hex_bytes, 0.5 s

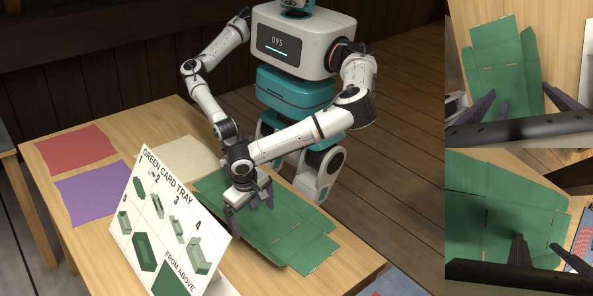R 96 904 924, 34 85 -40, 55 -52 -65, 0. L 89 862 821, 18 97 15, -74 23 -63, 128. Base. Camera 920, 0 59 81, 100 0 0

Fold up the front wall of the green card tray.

800800800800800800FF87FE6417FE800800800002800800800
